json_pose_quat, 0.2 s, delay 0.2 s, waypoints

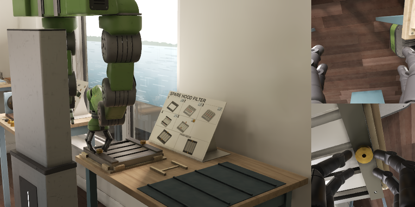R 280 260 59, 0 0 -100, -95 33 0, 35, tips 19 -25 147, 18 26 147, -18 25 146, -18 -25 147. L 270 553 148, 0 0 -100, -23 -97 0, 126, tips 18 74 147, 18 -74 147, -18 -74 147, -18 74 147. Base. Camera -679 -1223 626, 65 74 -20, 75 -66 0
{"right": {"position": [0.280, 0.260, 0.059], "rotation": [0.001, 0.580, -0.815, 0.000], "gripper": 0.035, "thumb": [0.019, -0.025, 0.147], "index": [0.018, 0.026, 0.147], "middle": [-0.018, 0.025, 0.146], "ring": [-0.018, -0.025, 0.147]}, "left": {"position": [0.270, 0.553, 0.148], "rotation": [0.000, -0.993, 0.116, 0.000], "gripper": 0.126, "thumb": [0.018, 0.074, 0.147], "index": [0.018, -0.074, 0.147], "middle": [-0.018, -0.074, 0.147], "ring": [-0.018, 0.074, 0.147]}, "base": [0.000, 0.000, 0.000]}

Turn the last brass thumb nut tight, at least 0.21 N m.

{"right": {"position": [0.263, 0.258, 0.058], "rotation": [0.000, 0.891, -0.454, 0.000], "index": [0.018, 0.026, 0.146]}, "left": {"position": [0.270, 0.552, 0.148], "rotation": [0.000, -0.994, 0.113, 0.001]}}
